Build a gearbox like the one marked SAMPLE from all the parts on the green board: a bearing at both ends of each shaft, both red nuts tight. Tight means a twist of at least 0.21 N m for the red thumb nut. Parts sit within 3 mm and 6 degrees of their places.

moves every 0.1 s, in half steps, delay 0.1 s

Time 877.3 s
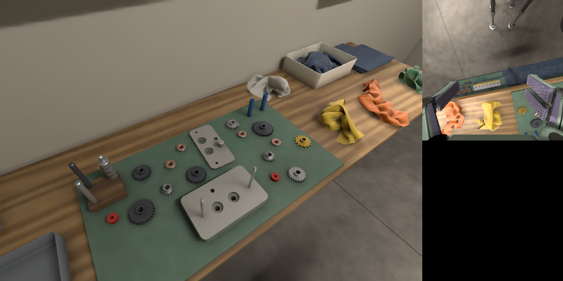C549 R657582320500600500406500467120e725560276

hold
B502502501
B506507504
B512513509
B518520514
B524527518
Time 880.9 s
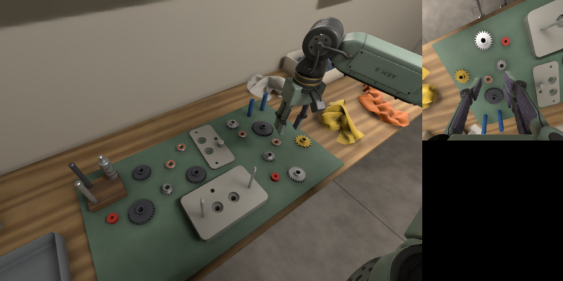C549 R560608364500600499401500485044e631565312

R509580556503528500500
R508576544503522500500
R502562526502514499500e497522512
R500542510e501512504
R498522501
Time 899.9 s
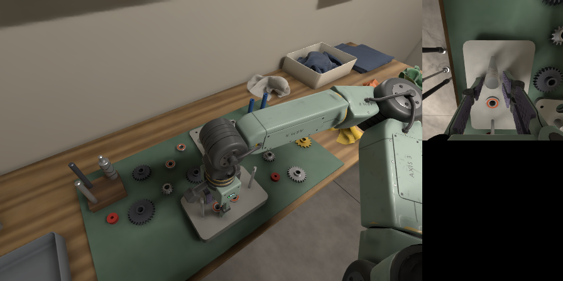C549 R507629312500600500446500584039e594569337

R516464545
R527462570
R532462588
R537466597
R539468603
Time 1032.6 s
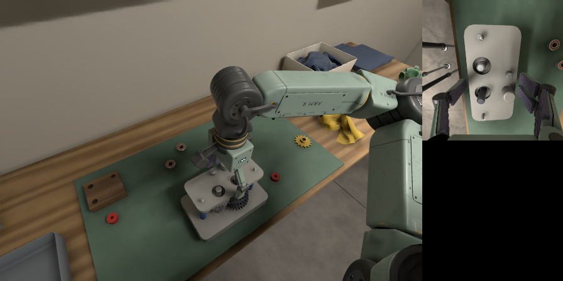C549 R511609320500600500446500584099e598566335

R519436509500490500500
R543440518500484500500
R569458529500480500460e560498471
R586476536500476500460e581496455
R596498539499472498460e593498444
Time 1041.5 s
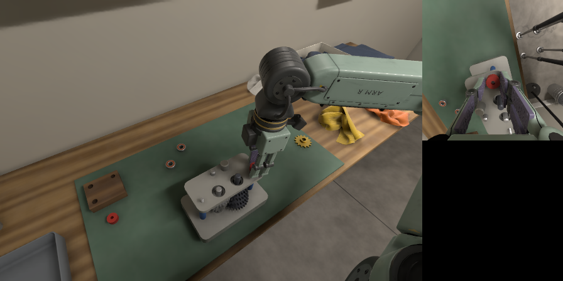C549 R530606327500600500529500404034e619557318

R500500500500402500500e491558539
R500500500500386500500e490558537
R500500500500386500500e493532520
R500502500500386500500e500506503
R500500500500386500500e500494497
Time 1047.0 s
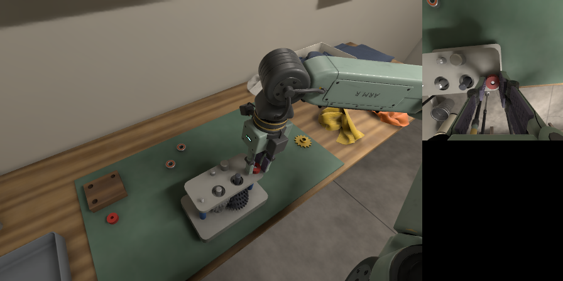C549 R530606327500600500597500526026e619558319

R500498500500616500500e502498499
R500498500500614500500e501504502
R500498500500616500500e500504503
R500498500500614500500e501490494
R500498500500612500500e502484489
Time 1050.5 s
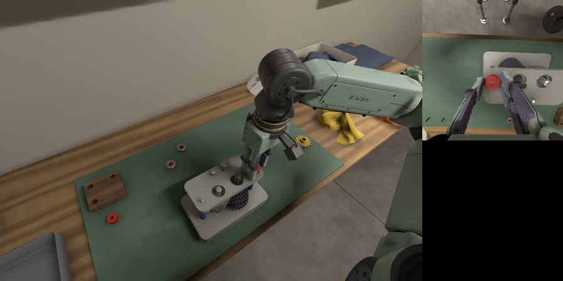C549 R530606327500600500431500428034e618567325

R500500500500404500500
R500500500500430500500
R500500500500462500500
R500500500500486500500
hold
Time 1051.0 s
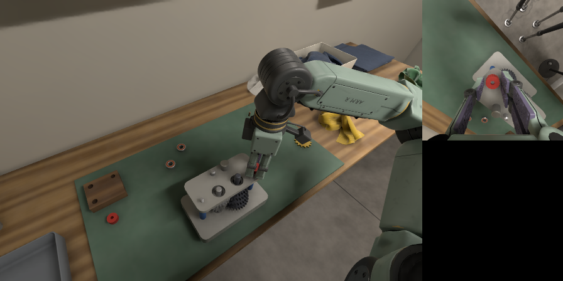C549 R530606327500600500478500403034e616574328

hold
R500500500502516499486
R500500500502538499500e507470485
R500500500500570500500
R500500500498598501500
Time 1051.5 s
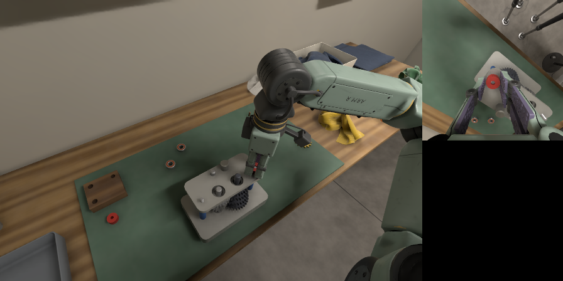C549 R530606327500600500460500408027e616571327

R500500500500612500500e513436461
R500500500500616500500
R500500500500614500492e506466478
R500500500500618500500e500496497
R500498500500616500500e499508506
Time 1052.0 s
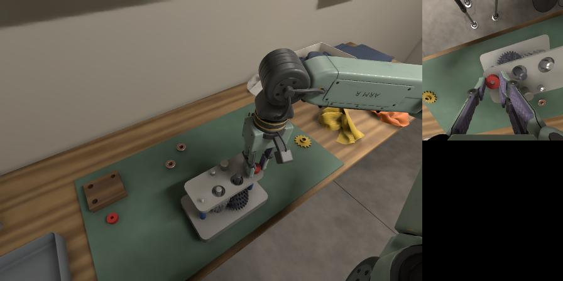C549 R530606327500600500400500495026e619558319

R500498500500614500500e500500500
R500498500500616500504e500496497
R498498501500616500500e498500501
R498498501500614500500e498504504
R498498501500616500500e500498500
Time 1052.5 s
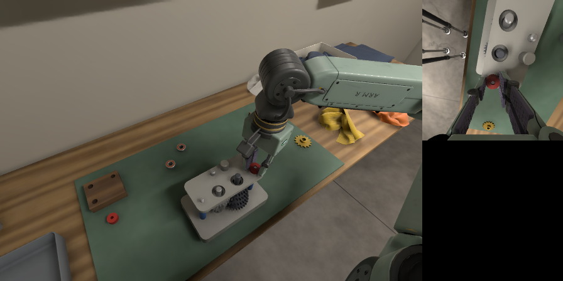C549 R530606327500600500444500583026e619559319

R498498501500618500500e499496498
R498498501500614500500e500502503
R500498503500616500500e498506504
R500498503500616500500e500500500
R500498503500616500500e499498498
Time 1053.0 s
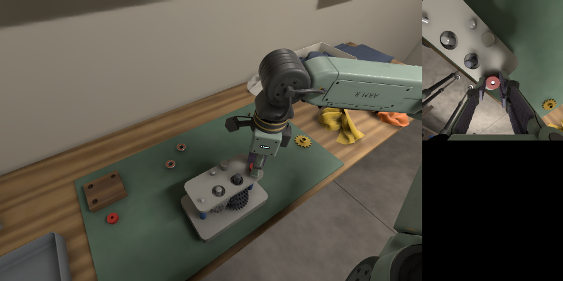C549 R530606327500600500533500594026e619559319

R501498502500618500500e498502501
R501498502502616499500e500504503
R501498502502616499500e498498501
R501498502500614500500e499496498
R501498502500618500500e498500501
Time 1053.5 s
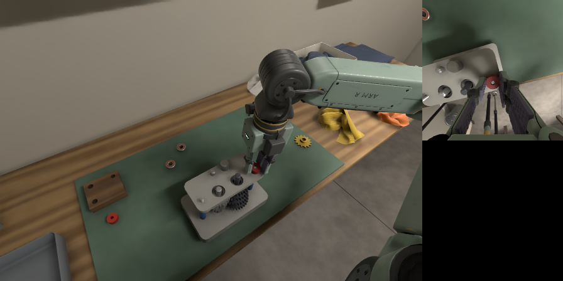C549 R530606327500600500600500508026e619559319

R501498502500618500500e499494496
R501498502500616500500e500490493
R501498502500614500500e499498498
R501498502500612500500e499482488
R500498500500594500500e498484491
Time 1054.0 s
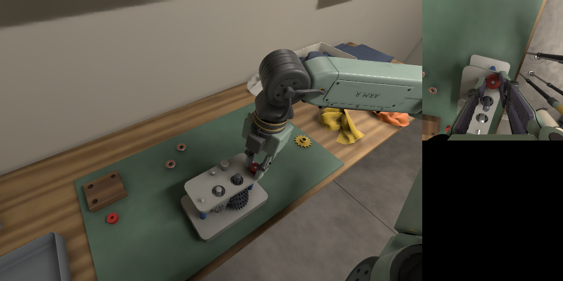C549 R530606327500600500565500424026e619558319

R500498500500568500514e499498498
R500498500500522500508
R500500500500478500500
R500500500500434500500e494542529
R500502500499402498500
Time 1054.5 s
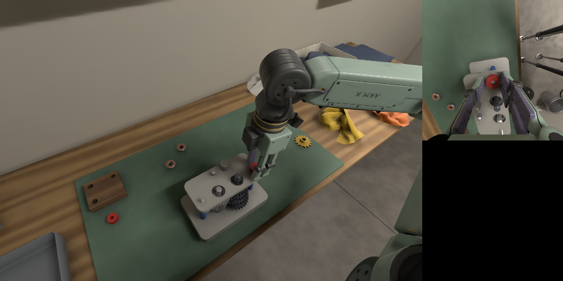C549 R530606327500600500551500414034e619561320

R500502500499386498500e494546529
R500502500502384499500e495522514
R502498499502384499500e500506503
R500500500500384500500e498502501
R500500500500384500500e501504502
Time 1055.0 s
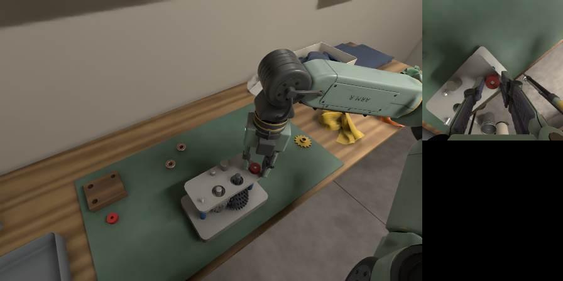C549 R530606327500600500600500500034e618567325

R500500500500382500500e501502502
R500500500500384500500e500494497
R500500500500384500500e501492494
R500500500500386500500e497504502
R500500500500386500500e500506503
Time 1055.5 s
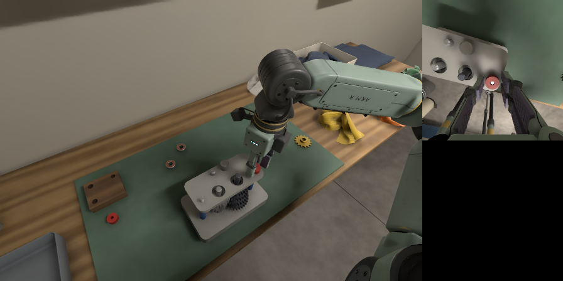C549 R530606327500600500550500587034e618567325

R500500500500384500500e500500500
R500500500500382500500e502498499
R500500500500384500500e500500500
R500500500500386500500e500494497
R500500500500382500500e498502501
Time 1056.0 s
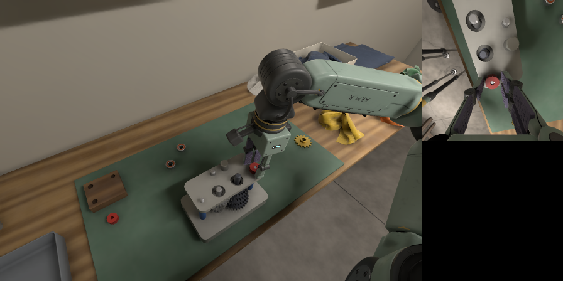C549 R530606327500600500451500587034e618567325

R500500500500382500500e498506504
R500500500500384500500e500500500
R500500500500386500500e499492496
R500500500500384500500e499496498
R500500500500384500500e500500500
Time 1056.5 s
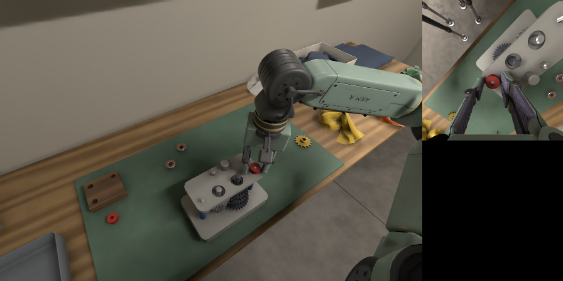C549 R530606327500600500400500501034e618567325

R500500500500384500500e498502501
R500500500500386500500e498502501
R500500500500384500500e500504503
R500500500500388500500e492520513
R500500500500404500500
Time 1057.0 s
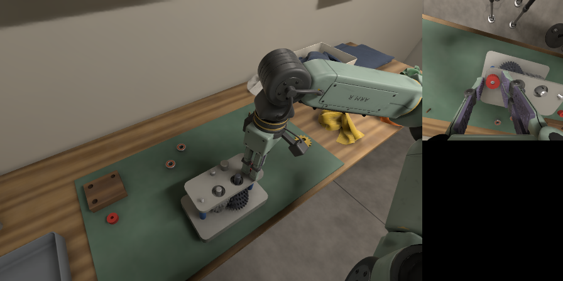C549 R530606327500600500439500421034e618568325

R500500500500428500500
R500500500502460499500
hold
hold
hold
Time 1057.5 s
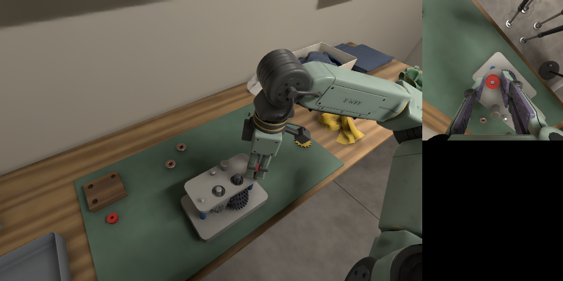C549 R530606327500600500479500402034e615574329

R500500500500516500486
R500500500500538500500
R500500500500570500500e515460477
R500500500500598500500
R500500500500614500500e516434461
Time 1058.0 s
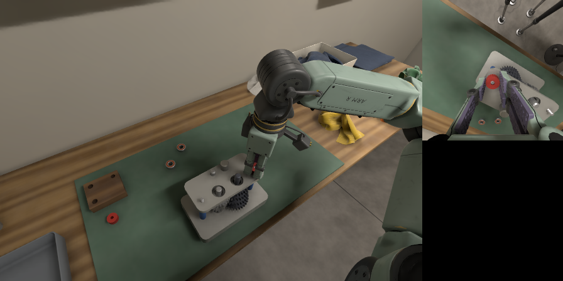C549 R530606327500600500438500422027e617567325

R500500500500616500500
R500500500500614500492e508462474
R500500500500616500500e503488490
R500500500500616500500e500498497
R500498500500618500500e502498499
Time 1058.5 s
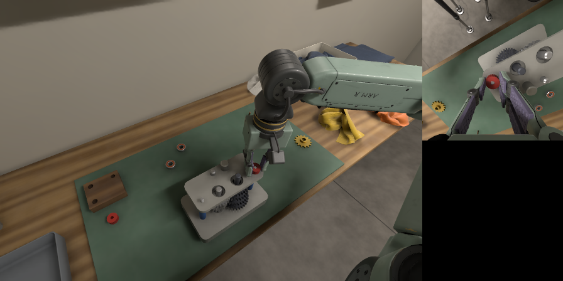C549 R530606327500600500401500514026e619558319

R500498500500616500500e501504502
R500498500500616500500e500504503
R500498500500618500500e500500500
R500498500500618500500e499496498
R500498500500614500500e500504503
